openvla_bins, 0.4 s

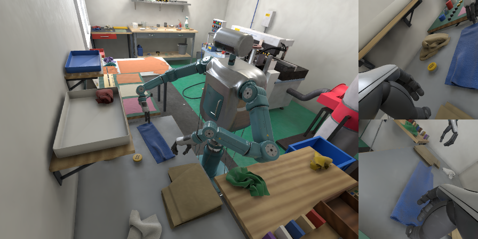R -255 -8 1335, -6 83 56, 36 54 -76, 38, tips 15 29 124, 21 99 125, 4 64 125. L 7 174 907, -16 79 60, 98 17 4, 24, tips 15 -27 124, 21 -66 125, 4 -67 125. Base. Camera 860, 7 -80 -59

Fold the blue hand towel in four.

129 123 117 128 128 128 99 128 128 128 128 128 128 128 128 128 128 128 128 128 128 128 65 128 128 128 128 128 128 128 128 128 128 128 128
